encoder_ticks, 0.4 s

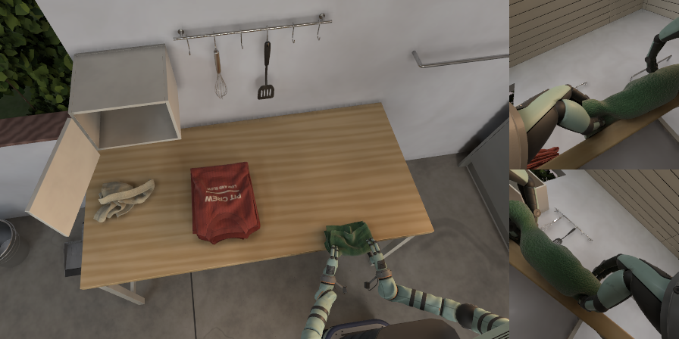R joints 26 6 -61 65 -77 -71 144, 499 26 817, 90 15 -40, 41 1 91, 38, tips 13 17 104, 18 65 105, 3 69 105. L joints 15 34 -48 77 43 56 -27, 502 172 818, 85 -40 -34, -38 -1 -93, 5, tips 14 -32 104, 17 -49 105, 3 -50 104. Torso joints 281. Base. Camera 154 579 2335, 46 -7 -89, -14 -99 0
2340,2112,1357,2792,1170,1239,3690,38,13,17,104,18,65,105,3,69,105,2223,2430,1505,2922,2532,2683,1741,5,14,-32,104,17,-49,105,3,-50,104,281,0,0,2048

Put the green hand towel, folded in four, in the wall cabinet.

2340,2112,1358,2793,1171,1240,3689,43,13,12,105,18,64,105,3,66,105,2223,2430,1505,2922,2533,2682,1741,0,18,-65,84,17,-26,93,4,-40,100,282,0,0,2048
